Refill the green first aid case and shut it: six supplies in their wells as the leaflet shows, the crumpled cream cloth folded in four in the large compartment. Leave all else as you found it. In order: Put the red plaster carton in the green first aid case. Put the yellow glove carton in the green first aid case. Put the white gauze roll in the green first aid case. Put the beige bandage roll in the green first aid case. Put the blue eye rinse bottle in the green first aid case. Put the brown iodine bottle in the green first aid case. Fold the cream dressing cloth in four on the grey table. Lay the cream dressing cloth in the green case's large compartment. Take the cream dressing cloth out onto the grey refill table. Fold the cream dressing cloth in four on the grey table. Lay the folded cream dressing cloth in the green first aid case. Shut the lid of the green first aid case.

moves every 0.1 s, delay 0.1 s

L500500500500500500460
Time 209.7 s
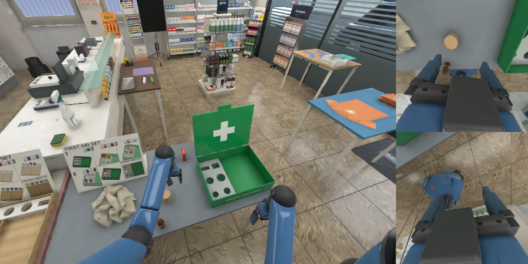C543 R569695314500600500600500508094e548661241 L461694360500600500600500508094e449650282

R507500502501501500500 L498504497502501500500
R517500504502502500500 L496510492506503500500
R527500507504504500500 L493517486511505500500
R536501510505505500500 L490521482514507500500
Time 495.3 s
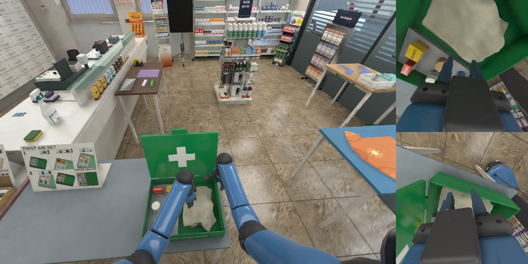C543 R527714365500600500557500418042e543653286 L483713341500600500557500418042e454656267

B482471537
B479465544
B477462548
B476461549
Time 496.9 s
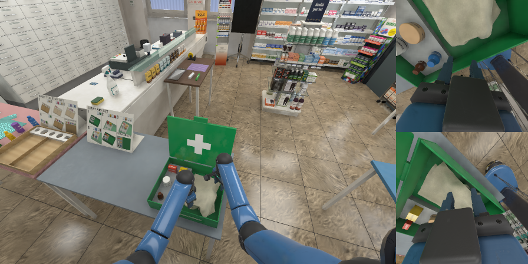C543 R528714365500600500557500418042e544653286 L484713341500600500557500418042e456656267

B497459540
B497455545
B497451548
B498447551
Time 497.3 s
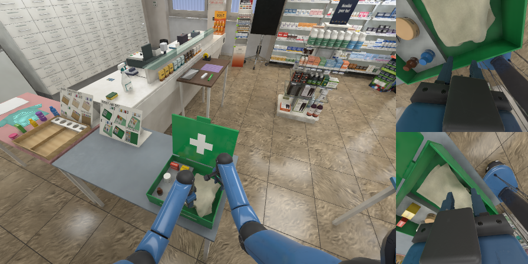C543 R527714366500600500557500418042e542653287 L483713342500600500557501418042e454657267

B498444554
B497443555
B497442556
B497442556
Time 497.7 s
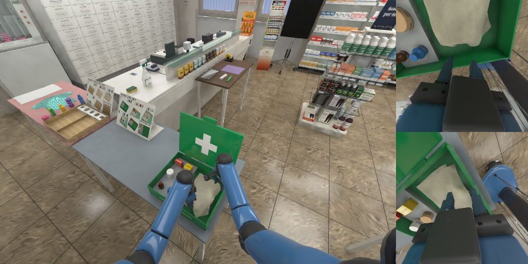C543 R527714365500600500557500418042e542653287 L483713342500600500557501418042e454656267

B497444555
B497446553
B498448550
B498451547
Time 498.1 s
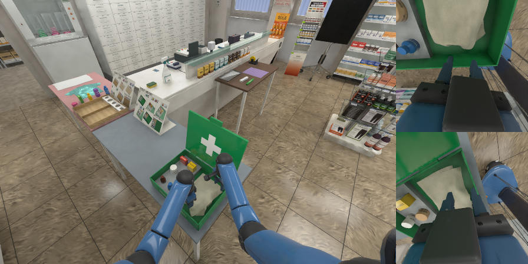C543 R527714366500600500557500418042e542653287 L483713342500600500557501418042e454656267

B497455543
B497460539
B498466534
L498500500 B498472528
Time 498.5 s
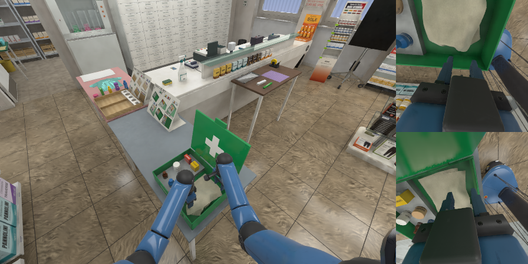C543 R527714365500600500557500418042e541653287 L483713341500600500557501418042e453656267

B498478521
B498484515
B499491509
hold
